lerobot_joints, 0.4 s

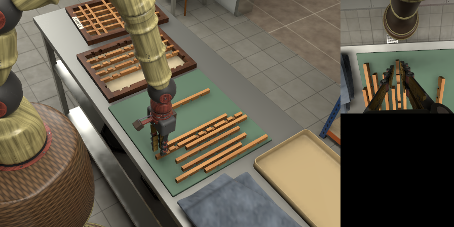R joints 31 17 45 105 3 13 -17, 374 -194 65, 0 0 -100, 30 95 0, 18. Torso joints 367. Base. Camera -196 -665 1056, 53 41 -74, 64 -77 3
{"j1.pos": 31.4, "j2.pos": 16.9, "j3.pos": 45.4, "j4.pos": 105.3, "j5.pos": 3.4, "j6.pos": 13.1, "j7.pos": -17.4, "grip.pos": 14, "t1.pos": 367.5, "forward.pos": 0.0, "left.pos": 0.0, "turn_left.pos": 0.0}

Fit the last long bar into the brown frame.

{"j1.pos": 31.3, "j2.pos": 19.9, "j3.pos": 47.1, "j4.pos": 103.2, "j5.pos": 4.4, "j6.pos": 10.3, "j7.pos": -18.4, "grip.pos": 14, "t1.pos": 367.5, "forward.pos": 0.0, "left.pos": 0.0, "turn_left.pos": 0.0}
